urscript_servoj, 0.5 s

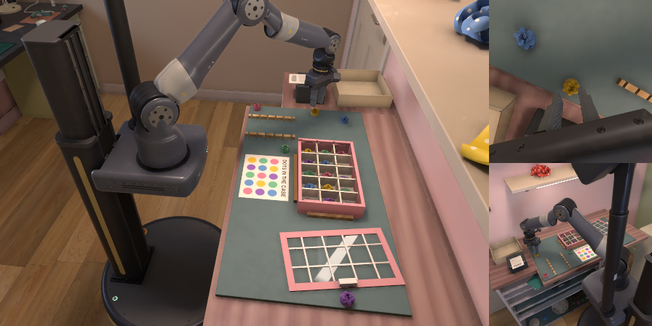R joints -35 56 57 0 67 80, 539 332 63, 0 0 -100, -72 -70 0, 28. Torso joints 500. Base. Camera 391 -794 734, -8 75 -66, 99 10 0
servoj([-0.6053, 0.9730, 0.9959, 0.0005, 1.1740, 1.4027])
rq_move(191)
set_torso([0.500])
set_base([0.000, 0.000, 0.0000])

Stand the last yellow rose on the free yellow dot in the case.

servoj([-0.6050, 1.0004, 1.0127, 0.0003, 1.1308, 1.4025])
rq_move(168)
set_base([0.000, 0.000, -0.0001])
